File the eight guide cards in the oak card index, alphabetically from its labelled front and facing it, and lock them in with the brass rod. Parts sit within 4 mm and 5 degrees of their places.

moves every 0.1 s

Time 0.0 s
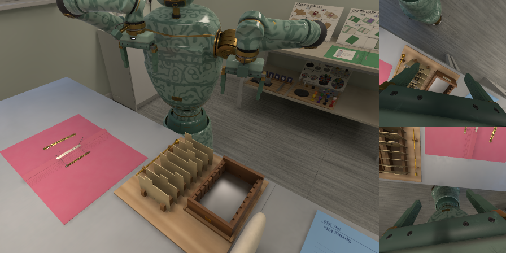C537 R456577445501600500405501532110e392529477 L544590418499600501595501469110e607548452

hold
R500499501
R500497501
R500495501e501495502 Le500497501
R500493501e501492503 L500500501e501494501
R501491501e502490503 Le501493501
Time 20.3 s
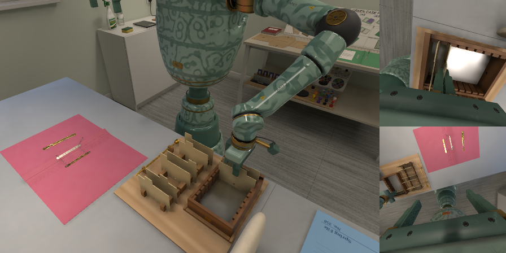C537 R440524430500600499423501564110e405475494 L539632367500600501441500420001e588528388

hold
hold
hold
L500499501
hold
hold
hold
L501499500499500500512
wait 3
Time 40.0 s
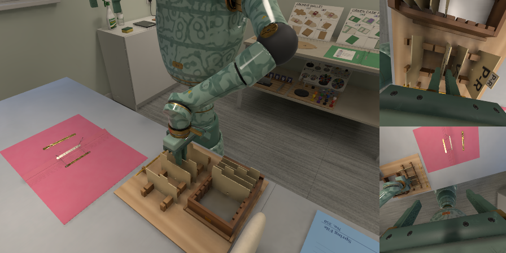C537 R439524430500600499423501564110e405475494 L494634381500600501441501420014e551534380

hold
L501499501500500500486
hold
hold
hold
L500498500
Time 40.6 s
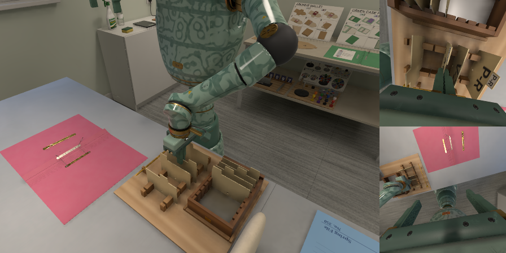C537 R439524430500600499423501564110e405475494 L494634381500600501441501420001e552534380

L500489500
L501477499
L506463496
L512455491
L524462482500500500500e533476501
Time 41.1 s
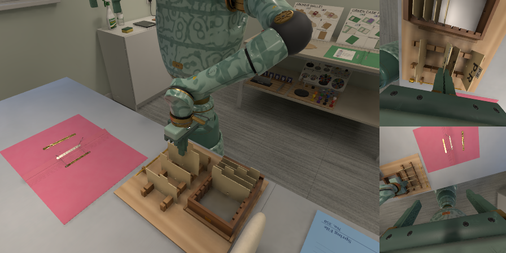C537 R439524430501600499423501564110e405475494 L497620379500600501440500420001e559526379

L536474473e537481504
L544487466e539490507
L546497465
L546504465
L543506468
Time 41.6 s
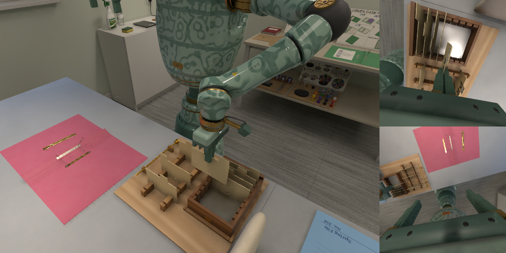C537 R440524430501600499423501564110e405475494 L519614362499600501440500420001e578522383

L534506474
L525505481
L512503490
L504501497
hold
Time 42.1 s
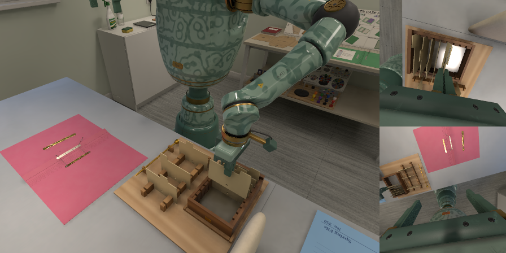C537 R440524430500600499423501564110e405475494 L529616354499600501440500420001e583523385

L500499501
L500500501
L500507501
L499514501499500500500
L499516500
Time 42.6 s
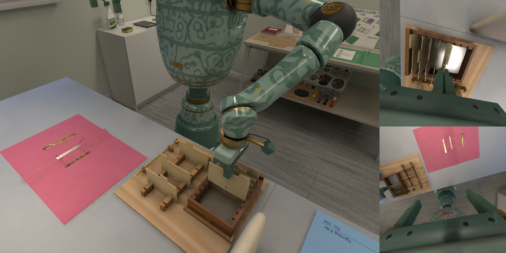C537 R440524430500600499423501564110e405475494 L529620354499600500440500420001e582524384

L500515500
L500519501
L500523501
L500521500
L500515500
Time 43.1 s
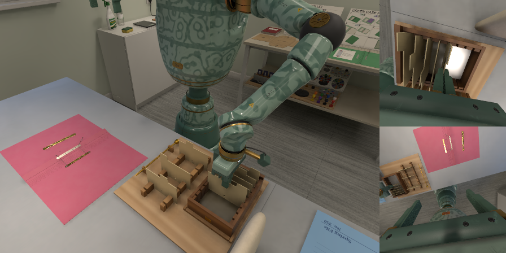C537 R439524430500600499423501564110e405475494 L529630354500600500441500420001e578529383

L501508500e494501498
L500504501e496499499
L500501500
hold
hold
hold
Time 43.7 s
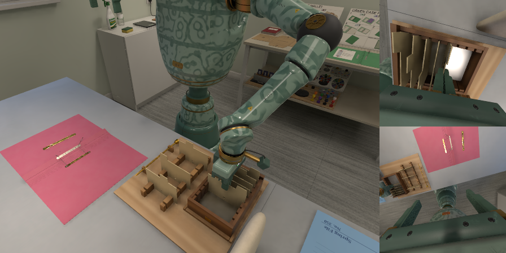C537 R440524431500600499423501564110e405475494 L529632354499600500441500420001e576529383

L500499500500500500513
hold
hold
hold
L500496501
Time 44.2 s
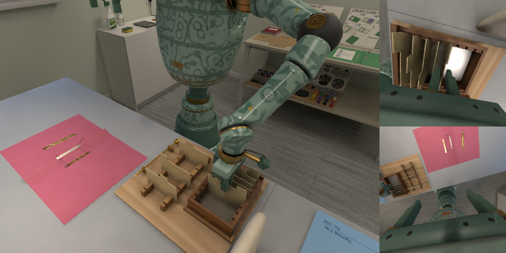C537 R440524430500600499423501564110e405475494 L529632354499600500441500420014e576529383

L499488501
L493478501
L483468503
L472469504
L461478506
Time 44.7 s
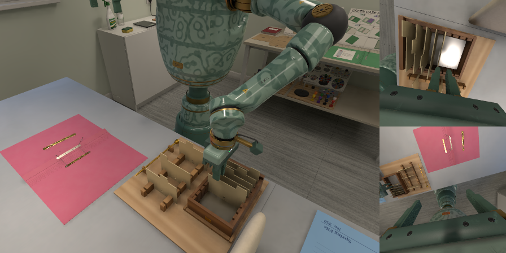C537 R440524431500600499423501564110e405475494 L521619355499600500441499420014e577525382

L453488507
L450495506e458499490
L451501507
L450504507
L452507507
